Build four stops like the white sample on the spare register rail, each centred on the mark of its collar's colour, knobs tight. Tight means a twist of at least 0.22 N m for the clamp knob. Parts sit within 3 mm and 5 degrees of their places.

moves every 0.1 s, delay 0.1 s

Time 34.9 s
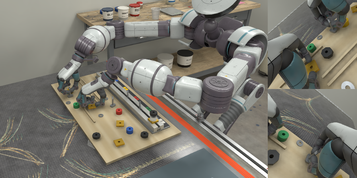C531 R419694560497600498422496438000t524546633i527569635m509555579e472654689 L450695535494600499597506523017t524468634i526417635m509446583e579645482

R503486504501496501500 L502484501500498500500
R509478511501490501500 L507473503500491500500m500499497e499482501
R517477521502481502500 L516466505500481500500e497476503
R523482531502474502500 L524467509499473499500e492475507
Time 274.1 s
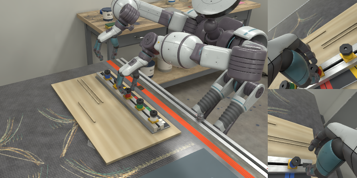C531 R465660603498600501402498481041t519527653i534588655m509588654e483618719 L493677548496600499584503555028t522467653i534419655m509419655e598609478

R497490538500465498500t501500500 L500501500498482500500t502493498i499503499m500504498
R497494536500465498500t501500500 L501501499499492499500t503487497i499506499m499507497
R498498532499468498500 Lt503482495i499508497m499509496
R498502525499475498500 Lt503485497i499507498
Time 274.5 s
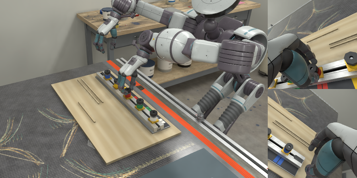C531 R463656618499600501423500437041t521527653i534588655m509588654e495627744 L493677548497600498570504571025t522465653i534421654m509419654e590606483

R498503517499484499500 Lt502484496i499507498m500509497
R499503508500493499500
hold
Lt502487496i499506498m499508497
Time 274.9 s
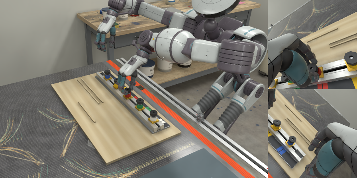C531 R463656624500600500437500423041t521527653i534588655m509588654e502632753 L493677548497600497570504571024t522465653i534421654m509420654e590605483

R500500500500500500500 Lt502485496i499507498
R500500500 Lt503484496m499509497
L500500499500505500500t503479494i498510497m499511496
L501500499500516500500t503478493m500512495
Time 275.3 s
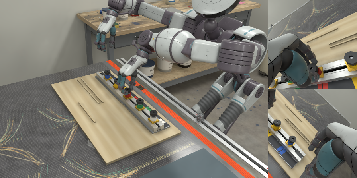C531 R463656624500600500437500423041t521527653i534588655m509588654e502632753 L493677548497600497570504571024t523464653i534422654m509420654e590605483

L501500499500527500500t503477493i498511497m500512495e527509483
Re501498501 L501500499500536500500
L501500500500540500500
L501500500501539501500t495477493i498514496m500508497
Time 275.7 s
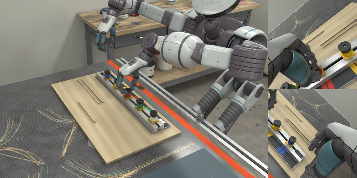C531 R463656623500600500437500423041t521527653i534588655m509588654e502632753 L493677547497600497595503530022t531463653i534419655m508423653e603610475

L500499500502531501500t492478494e525514487
L499499501501517501500t489480493i498515495
hold
hold
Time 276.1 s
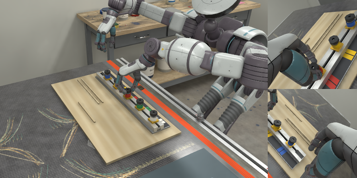C531 R463656623500600500437500423041t521527653i534588655m509588654e502632753 L493677547496600499600504503020t532462653i534419655m508426653e609614472

Lt488479493m501504498
L500499503501499500500t494489497i499508498m500502499
L500499504501495500500t499499500i500501500m500501500
L500498504500492500500t500501500i500499500m500499500
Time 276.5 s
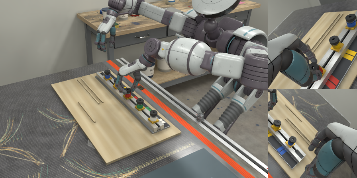C531 R463656623500600500437500423041t521527653i534588655m509588654e502632753 L493677547496600500600504507021t532464653i534419655m507426653e609614472

L500498503500492500500
L500492503500494500500t500499500i500501500
L500480503t500499500i500501500e499486505
L501466502499498500500t500502500i499497500m500498499
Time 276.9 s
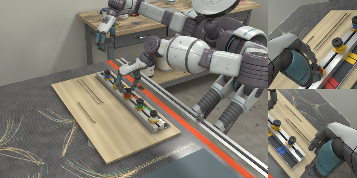C531 R463657624500600500437500423041t521527653i534588655m509588654e502632753 L493676547497600500599503516025t532465653i534418655m507422654e607613473

L506455501499497500500t497507500i499493500m501490500
L513451499500494500500t493511500i500490500m501486501e509491500
L521452496500490499500t492512500i500490499m501486501e510498497
L530460493501486498500t494512501i500490500m501488501e511500497
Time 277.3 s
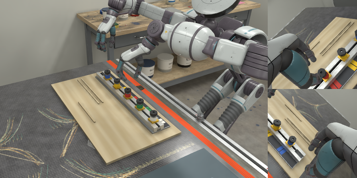C531 R463656624500600500437500423041t521527653i534588655m509588654e502632753 L499655547497600499597504524046t526475653i534408655m508410654e611606474

L537469492501482498500t496508500i500493500e514499496
L539481493500482498500e511503496
L533492494500484497500m500498500
L522500496500489497500
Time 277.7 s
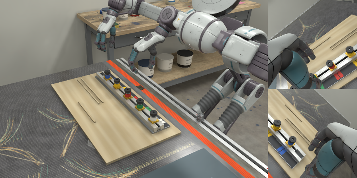C531 R463656624500600500437500423041t521527653i534588655m509588654e502632753 L512646544498600500590502544060t522482653i534401655m509402655e616607472

L510502498
L502502499499498499500
hold
L500500500
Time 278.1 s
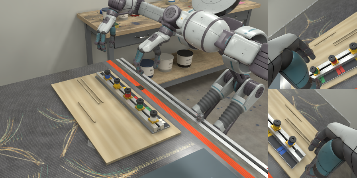C531 R463656624500600500437500423041t521527653i534588655m509588654e502632753 L516646544499600499586501551061t522483653i534401655m509401654e617606472

hold
hold
hold
Lt499500500
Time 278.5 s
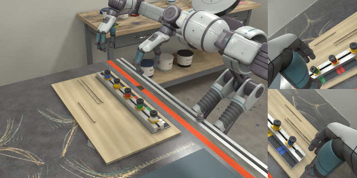C531 R463656624500600500437500423041t521527653i534588655m509588654e502632753 L516646544500600499586501551061t522483653i534401655m509401654e617606472

hold
hold
hold
hold
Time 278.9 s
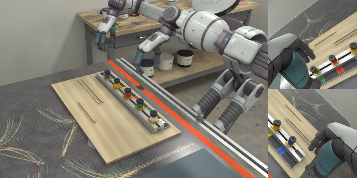C531 R463656624500600500437500423041t521527653i534588655m509588654e502632753 L516646544500600499586501551061t521483653i534401655m509401654e617606472

hold
hold
hold
hold
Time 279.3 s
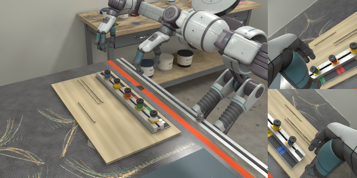C531 R463656624500600500437500423041t521527653i534588655m509588654e502632753 L516646544500600499586501551061t521483653i534401655m509401654e617606472

done
